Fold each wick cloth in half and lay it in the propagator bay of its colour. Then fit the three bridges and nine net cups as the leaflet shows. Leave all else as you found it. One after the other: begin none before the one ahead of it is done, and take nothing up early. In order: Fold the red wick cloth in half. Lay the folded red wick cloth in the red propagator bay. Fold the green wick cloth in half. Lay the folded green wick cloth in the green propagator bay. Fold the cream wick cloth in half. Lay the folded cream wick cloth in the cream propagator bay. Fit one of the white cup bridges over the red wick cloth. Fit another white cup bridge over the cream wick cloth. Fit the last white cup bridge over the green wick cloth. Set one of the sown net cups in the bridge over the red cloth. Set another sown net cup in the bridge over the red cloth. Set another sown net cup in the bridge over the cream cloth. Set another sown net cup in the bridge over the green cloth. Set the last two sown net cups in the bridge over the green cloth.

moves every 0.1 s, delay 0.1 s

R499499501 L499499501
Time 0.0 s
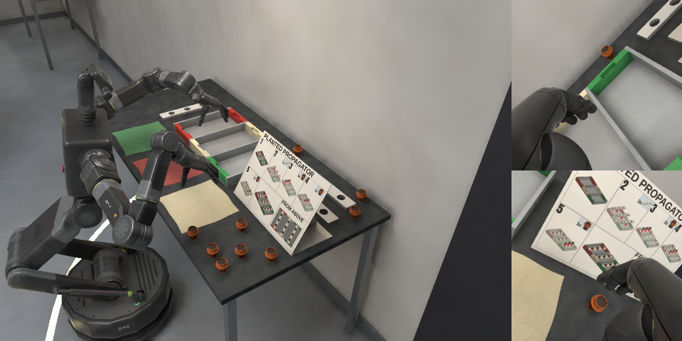C536 R448738560500600500594500535096t515488623i521606624m504606625r487607622l472604602e404736492 L455734659500600500406500465096t515512623i521394624m504394625r487393622l472396602e385709711

L499499500
L498500499499500500500
L497502497497501501500
L495504494494501502500e498501503
L494505492492502503500e497500504
L492505489489502503500e497499504
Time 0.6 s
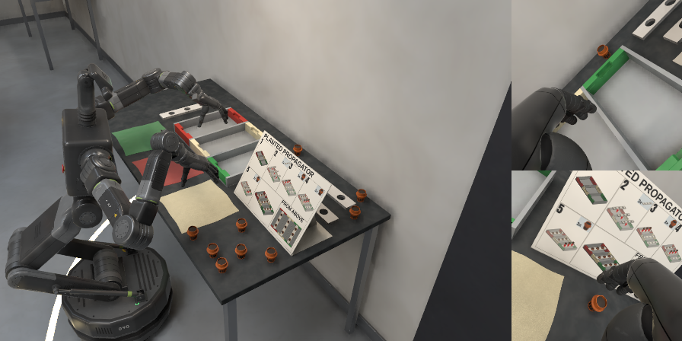C536 R449738560500600500594500535096t515488623i521606624m504606625r487607622l472604602e404736492 L454735658498600496406497466096t515512623i521394624m504394625r487393622l472396602e385709712

L491507486487502504500e497502505
L489507483484501505500e496502506
L486507481482501507500e496505507
L484505479479501508500e495505508
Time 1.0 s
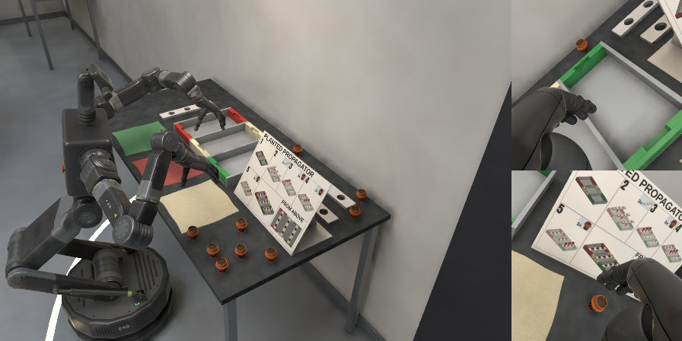C536 R449738560500600500594500535096t515488623i521606624m504606625r487607622l472604602e404737492 L451738651492598480406486470096t515512623i521394624m504394625r487393622l472396602e383710714

L482503476477500509500e494505509
L481500474475499511500e493503509
L479497474472498512500e492505511
L479491474470496514500e491506512
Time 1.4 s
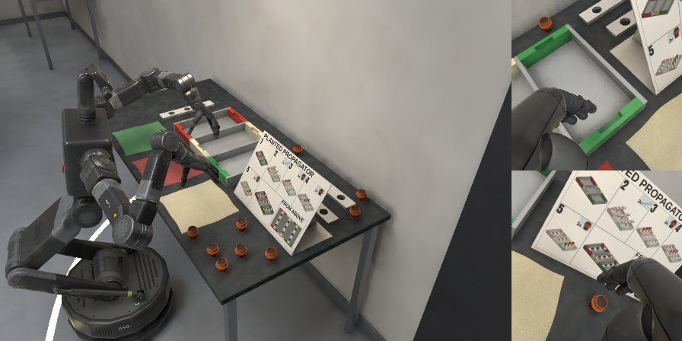C536 R449738560500600500594500535096t515488623i521606624m504606625r487607622l472604602e404736492 L444739641481585451409466477096t515512623i521394624m504394625r487393622l472396602e381711718

L478485475468494516500e491508512
L479479476466493518500e490507512
R498498500 L481474479465491520500e488506513
L485469484464489522500e487505513
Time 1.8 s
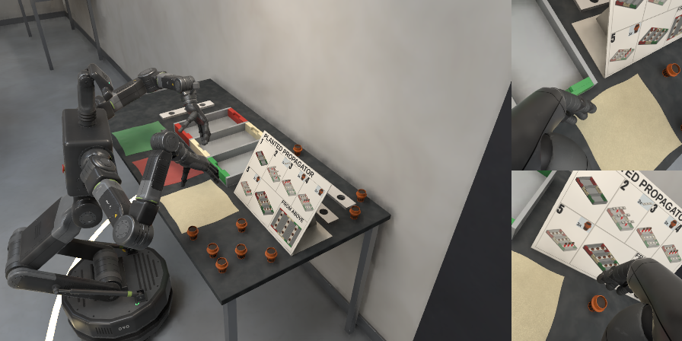C536 R449738560500600500594500535096t515488623i521606624m504606625r487607622l472604602e404737492 L436733629471552420420441491096t515512623i521394624m504394625r487393622l472396602e377714722

L490464489463487525500e487507513
L497460496462485527500e487509513
L503457504461484529500e486509513
L510455511460483531500e485507513
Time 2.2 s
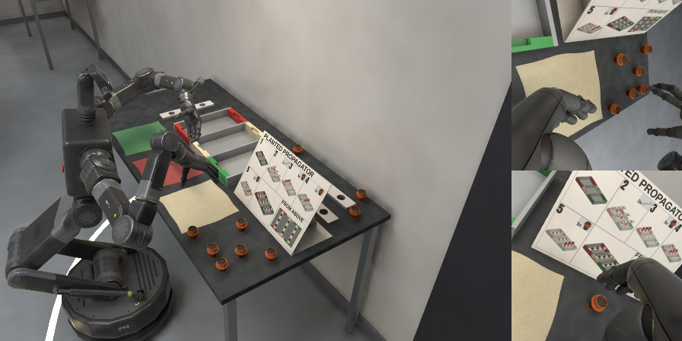C536 R448738560500600500594500535096t515488623i521606624m504606625r487607622l472604602e404736492 L432718623479498402443419514096t515512623i521394624m504394625r487393622l472396602e372716728

L516455518460482532500e485505512
L522457525460481534500e487506510
L526461532461481535500e488506509
L529468538461481536500e488506509
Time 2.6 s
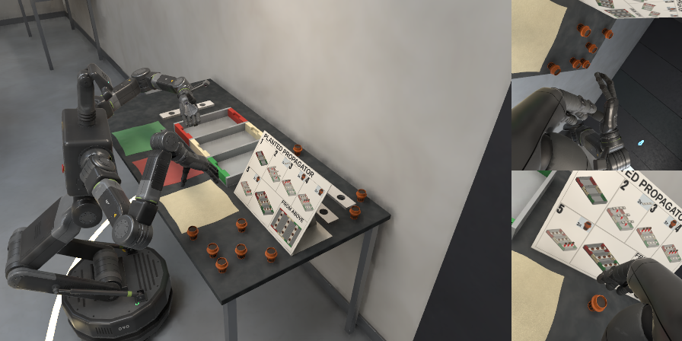C536 R448738560500600500594500535096t515488623i521606624m504606625r487607622l472604602e404736492 L440698630515446417472418549096t515512623i521394624m504394625r487393622l472396602e366718732

L531477544461480538500e488504508
L530489547462481539500e487502508
L528502548463482540500
L523516547465483541500
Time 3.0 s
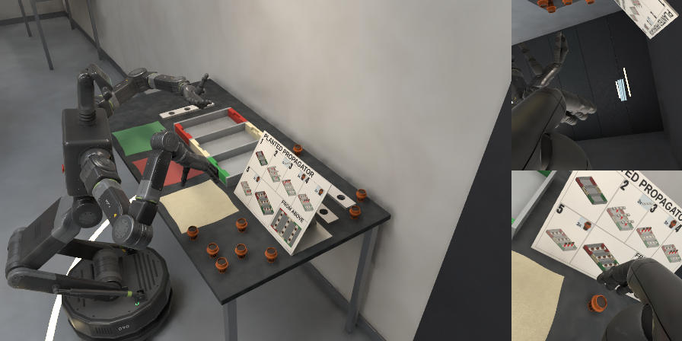C536 R448738560500600500594500535096t515488623i521606624m504606625r487607622l472604602e404736492 L454688648564434462491444582096t515512623i521394624m504394625r487393622l472396602e361719735

L518526544467484541500
L511535540469484541500e489503506
L503542534471485541500e489504506
L494548528472486541500e489504506
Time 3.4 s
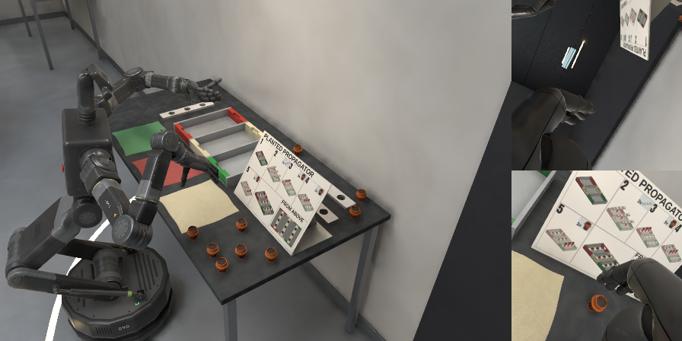C536 R448738560500600500594500535096t515488623i521606624m504606625r487607622l472604602e404736492 L463699667596473503491482598096t515512623i521394624m504394625r487393622l472396602e357720738

L486549522475488540500e489502505
L480550517477488540500e491502504
L473547511479490539500e490500504
L467545506481491537500e490501504
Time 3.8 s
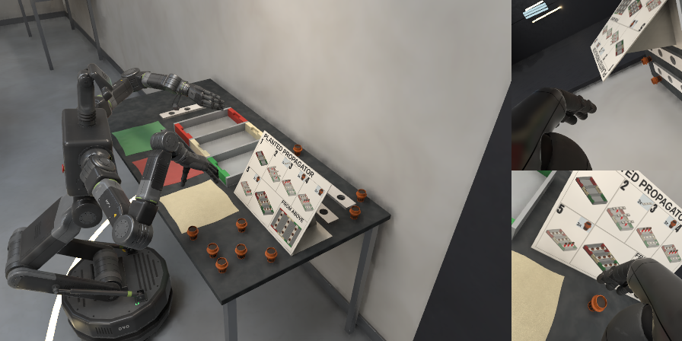C536 R448738560500600500594500535096t515488623i521606624m504606625r487607622l472604602e404736492 L459721677593532520476508597096t515512623i521394624m504394625r487393622l472396602e352721740

L463540502483492536500e492501503
L460535499485493534500
L459529497487494532500
L459524496489495530500
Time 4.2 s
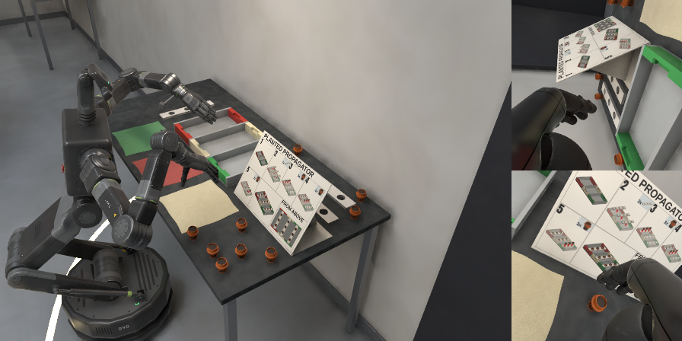C536 R448738560500600500594500535096t515488623i521606624m504606625r487607622l472604602e404736492 L445740678563576516459515590096t515512623i521394624m504394625r487393622l472396602e348722742

L459520495491496528500
L461515495492497525500
L464511496493498522500
L468507496495498519500
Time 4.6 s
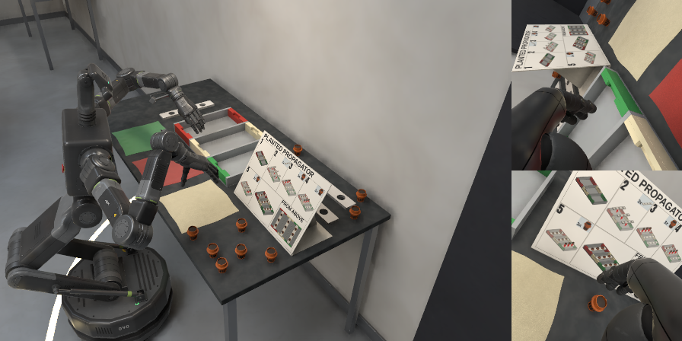C536 R448738560500600500594500535096t515488623i521606624m504606625r487607622l472604602e404736492 L427750676529595508449509586096t515512623i521394624m504394625r487393622l472396602e346722743

L472505497496499516500
L477503497497500513500
L482502498497500510500
L487501498498500507500
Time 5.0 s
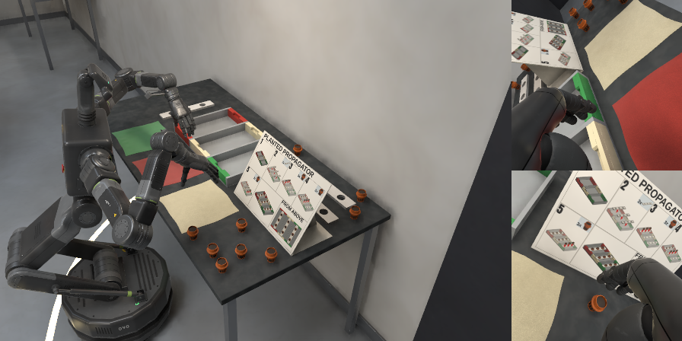C536 R448738560500600500594500535096t515488623i521606624m504606625r487607622l472604602e404736492 L415753674507600502447502585096t515512623i521394624m504394625r487393622l472396602e344722743

L492500499499500504500
hold
hold
hold
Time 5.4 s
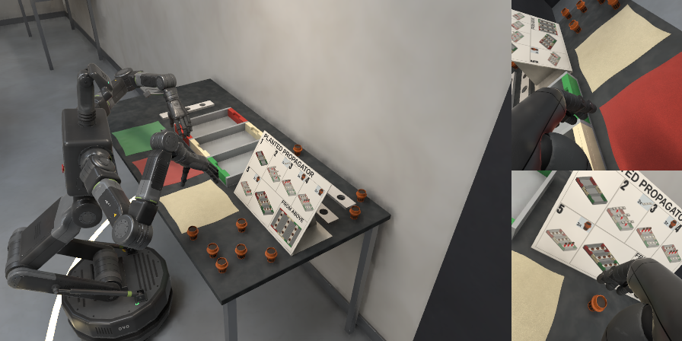C536 R448738560500600500594500535096t515488623i521606624m504606625r487607622l472604602e404736492 L412753673500600500447500585096t515512623i521394624m504394625r487393622l472396602e343723743

hold
hold
L498499501
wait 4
R498500501
R497501503501499501500
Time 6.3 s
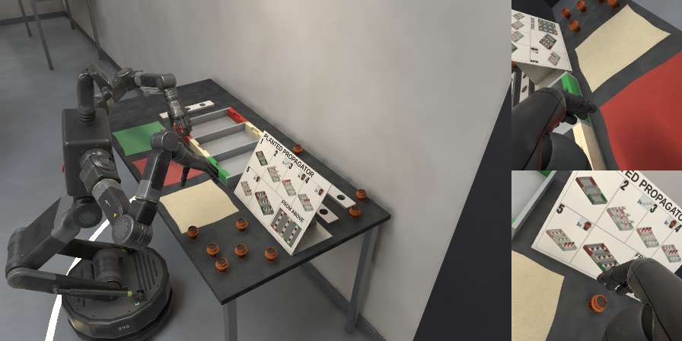C536 R448738560500600500594500535096t515488623i521606624m504606625r487607622l472604602e404736492 L412753673500600500447500585096t515512623i521394624m504394625r487393622l472396602e343723743

R495502506502499503500
R492504510504498505500
R489507514505497507500e501501501
R486508516506496509500
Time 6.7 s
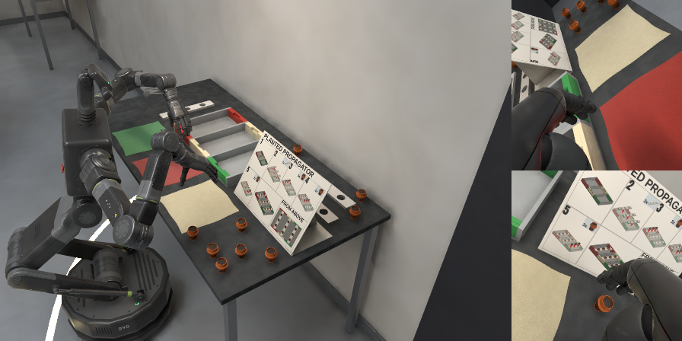C536 R447739562496600503593503536096t515488623i521606624m504606625r487607622l472604602e405737492 L412753674500600500447500585096t515512623i521394624m504394625r487393622l472396602e343723743

R482509519507496512500e501501500
R479510522509496514500e501502501
R475510524510496516500e501502501
R471508525511496519500e502504502 L499498500
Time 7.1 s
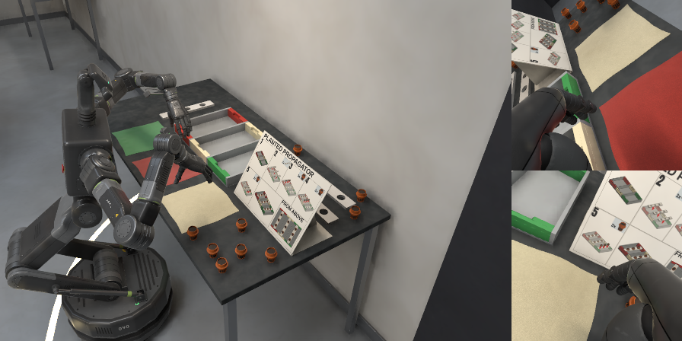C536 R440743570481597512590513542096t515488623i521606624m504606625r487607622l472604602e405738493 L412753674500600500447500585096t515512623i521394624m504394625r487393622l472396602e343723743

R467507526511496522500e503504503
R464505527511497524500e503504503
R461502527511497527500e503505502
R458498526512497530500e503506503
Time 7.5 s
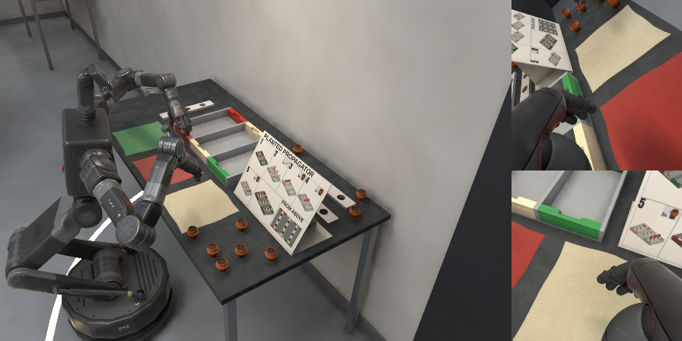C536 R427746580454585523581531550096t515488623i521606624m504606625r487607622l472604602e406739494 L412753674500600500447500585096t515512623i521394624m504394625r487393622l472396602e343722743

R456492524511498533500e503506503
R456487523510499537500e503506503
R456481521508499540500e503506503
R459475518507500542500e503507505
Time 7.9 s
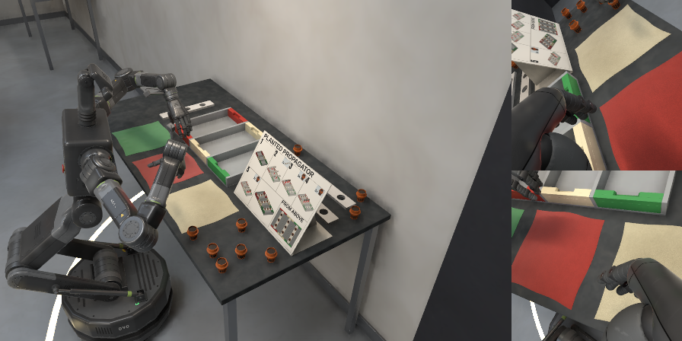C536 R409743591421553532560555558096t515488623i521606624m504606625r487607622l472604602e407742495 L412753674500600500447500585096t515512623i521394624m504394625r487393622l472396602e343723743

R463469516505500545500e503508504
R469465514502500548500e503508504
R476461512500499551500e503508504
R485458510497499553500e503509505
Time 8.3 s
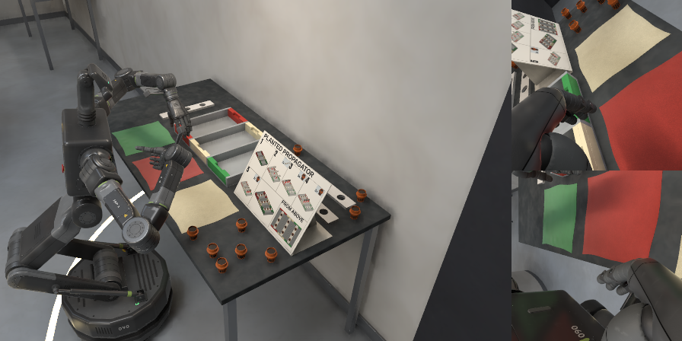C536 R393730597406497534520576562096t515488623i521606624m504606625r487607622l472604602e409744497 L412753674500600500447500585096t515512623i521394624m504394625r487393622l472396602e343723743

R495458510495498555500e503510505
R505459510492496557500e503509505
R515463510490494557500e503508505
R523470511488492558500e502510505
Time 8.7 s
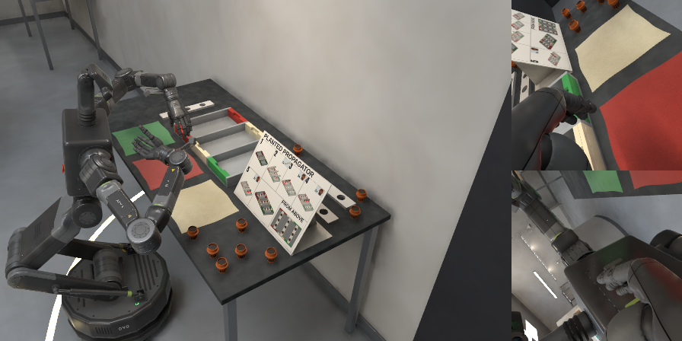C536 R392711601432436534461572557096t515488623i521606624m504606625r487607622l472604602e410748499 L412753674500600500447500585096t515512623i521394624m504394625r487393622l472396602e343723743

R531477513486490559500e502511505
R537486515484488560500e501510505
R541494518484487559500e501510504
R543499520484488557500e501507504
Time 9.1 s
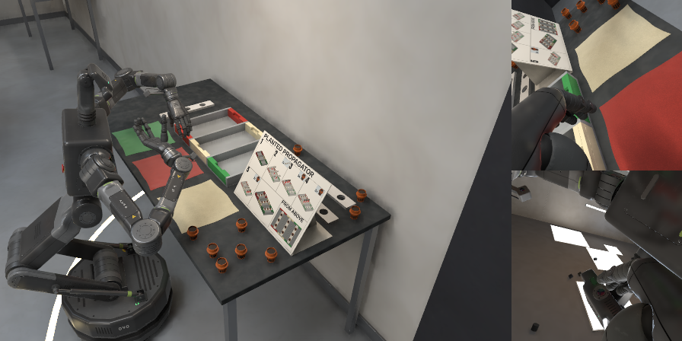C536 R406700607491411545412528538096t515488623i521606624m504606625r487607622l472604602e411751501 L412753674500600500447500585096t515512623i521394624m504394625r487393622l472396602e343723743

R543502521483490553500e501504503
R540506523482490551500e502501502
R533512527480489549500e505500505
R520518535478487544500e511500511
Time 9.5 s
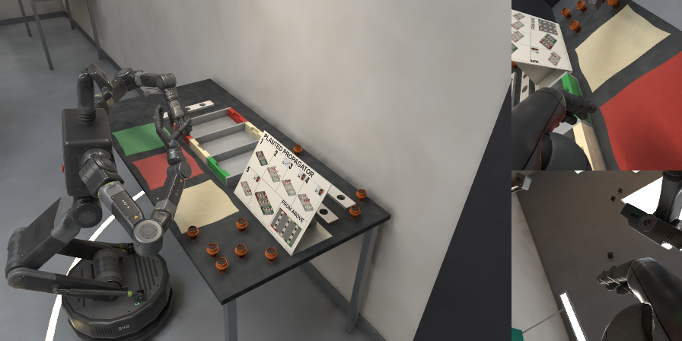C536 R425702616542438566410465525096t515488623i521606624m504606625r487607622l472604602e412753502 L412753674500600500447500585096t515512623i521394624m504394625r487393622l472396602e343723743

R506520542476485536500e519498518
R494521544474485529500
R485522542473485525500
R478523538472485522500
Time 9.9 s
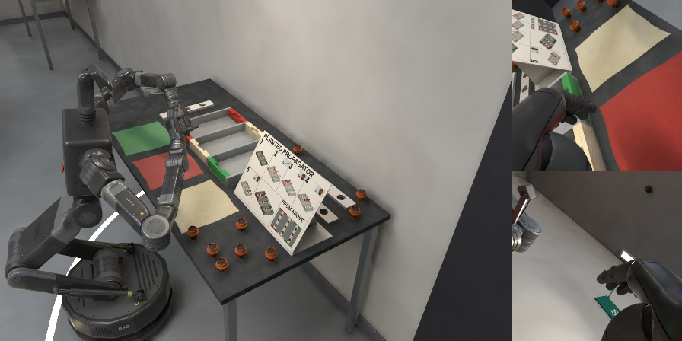C536 R430712633548488587433431527096t515488623i521606624m504606625r487607622l472604602e418753509 L412753674500600500447500585096t515512623i521394624m504394625r487393622l472396602e343723743

R472524532472486520500
R469525525471487518500
R466527519470487516500
R466526512470488513500
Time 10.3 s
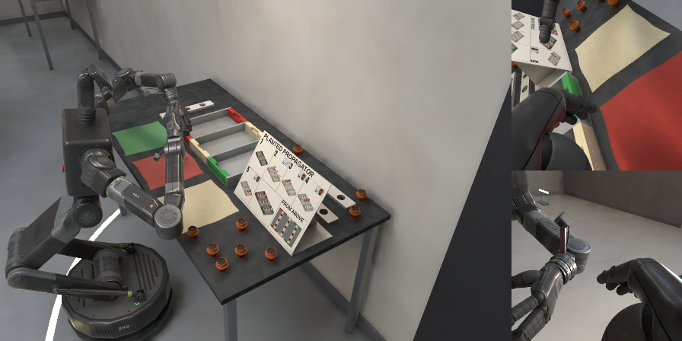C536 R420724646527534590447427543096t515488623i521606624m504606625r487607622l472604602e427750520 L412753674500600500447500585096t515512623i521394624m504394625r487393622l472396602e343723743

R466526505470490511500
R468525499471492509500
R470523494471493507500
R473521490472494506500
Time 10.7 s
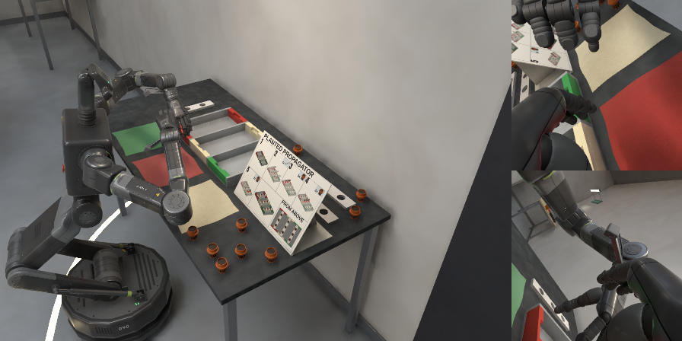C536 R406737649507570571451440564096t515488623i521606624m504606625r487607622l472604602e434742529 L412753674500600500447500585096t515512623i521394624m504394625r487393622l472396602e343723743

R476519487474495504500
R479517485476496502500
R482515483477497501500 L499499499
R485513483478498500500
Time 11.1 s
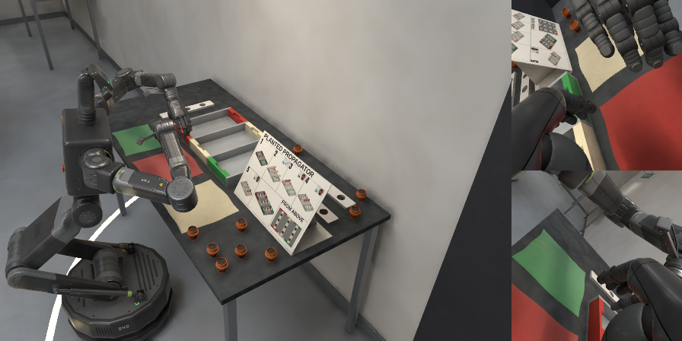C536 R396746643498591542449463578096t515488623i521606624m504606625r487607622l472604602e437734536 L412753674500600500447500585096t515512623i521394624m504394625r487393622l472396602e343723743

R489511483481499499500
R491508484483499499500
R493506485486499499500
R494504487488499499500
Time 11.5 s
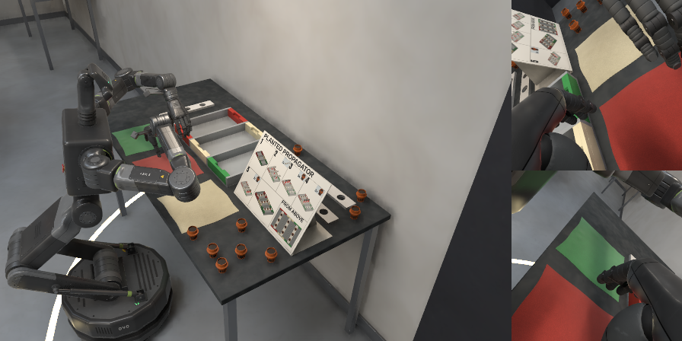C536 R392751635498599516447486584096t515488623i521606624m504606625r487607622l472604602e439727541 L412753674500600500447500585096t515512623i521394624m504394625r487393622l472396602e343723743

R496503490491500498500
R497502492493500499500
R498501494496500499500
hold
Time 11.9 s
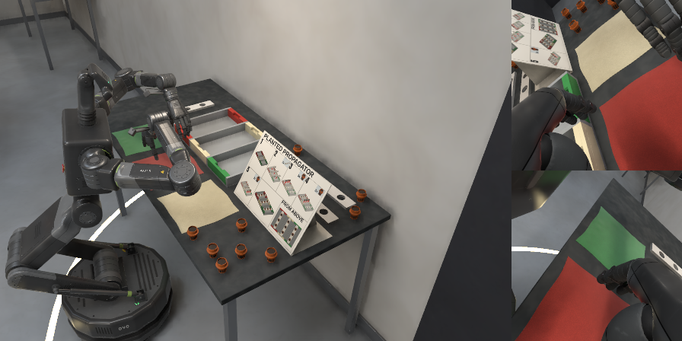C536 R390753631500600502447498585096t515488623i521606624m504606625r487607622l472604602e439724544 L412753674500600500447500585096t515512623i521394624m504394625r487393622l472396602e343723743

R499499498499500500500
hold
hold
hold
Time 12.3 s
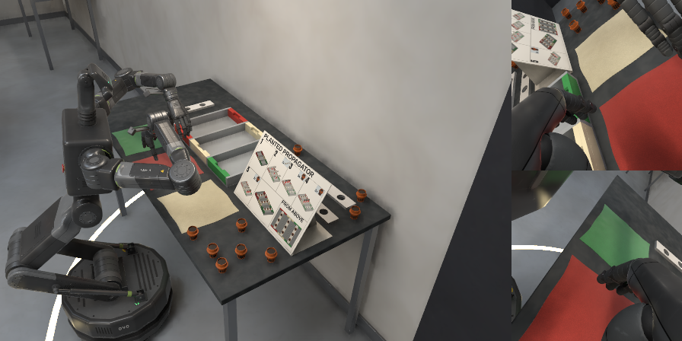C536 R390753630500600500447500585096t515488623i521606624m504606625r487607622l472604602e439723544 L412753674500600500447500585096t515512623i521394624m504394625r487393622l472396602e343723743

hold
R499499499
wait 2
R498502501t500503501i500497501m500497500r500497500l500498501 L500502498t500497501i500503501m500503500r500503500l500502501
R496505503t500508501i500492501m500491500r500491500l500494503 L501506496t500492501i500508501m500509500r500509500l500506503
R495510506t500512501i500489501m500488500r500488500l500492504 L503510494t500488501i500511501m500512500r500512500l500508504
R494512508t500512500i500488500m500488500r500488500 L504512493t500488500i500512500m500512500r500512500
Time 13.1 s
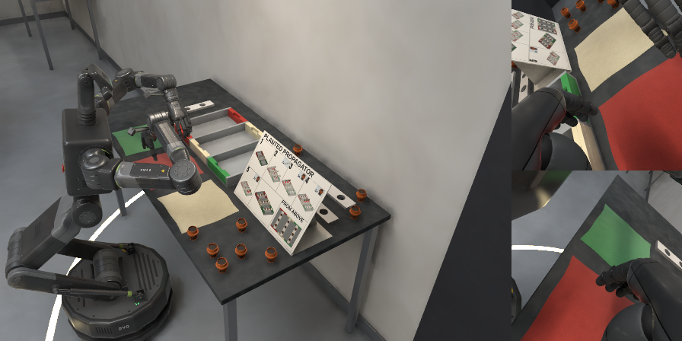C536 R389755631500600500447500585092t515493624i521600626m504601625r488601622l472601604e440724545 L412755673500600500447500585092t515507624i521400626m504399625r488399622l472399604e343723743

R494515510500501499500t500511500i500489500m500488500r500488500l501496502 L505515492500501500500t500489500i500511500m500512500r500512500l501504502
R493516510t500512500i500489500m500488500r500488500l501493503 L506516491t500488500i500511500m500512500r500512500l501507503
R493517511501501500500t500514500i500488500m500488500r500488500l501488503 L506517491500501500500t500486500i500512500m500512500r500512500l501512503
R493517511t500502500i500498500m500497500r500495500l500491502 L506517491t500498500i500502500m500503500r500505500l500509502
